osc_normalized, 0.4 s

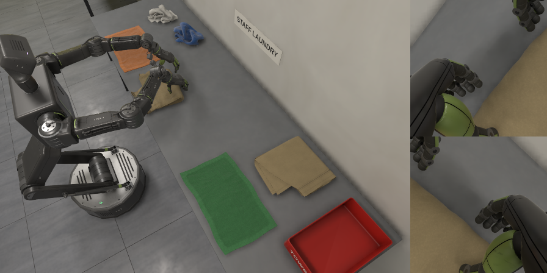R 648 -40 52, -7 6 -100, 99 9 -7, 65, tips 15 7 124, 21 86 125, 4 87 125, -12 87 122, -28 89 109. L 671 118 52, -8 -2 -100, -91 42 6, 65, tips 15 -7 125, 21 -86 126, 4 -87 126, -13 -87 122, -28 -89 109. Base. Camera 348 -1043 1166, 22 48 -85, 88 -47 -4

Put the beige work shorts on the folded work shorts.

[0.014, 0.002, -0.126, 0.010, -0.007, -0.014, -0.35, 0.000, 0.000, 0.000, 0.000, 0.000, 0.000, 0.000, 0.000, 0.000, 0.000, 0.000, 0.000, 0.000, 0.000, 0.000, -0.011, -0.002, -0.125, 0.003, -0.016, -0.013, -0.34, 0.000, 0.000, 0.000, 0.000, 0.000, 0.000, 0.000, 0.000, 0.000, 0.000, 0.000, 0.000, 0.000, 0.000, 0.000, 0.000, 0.000, 0.000]
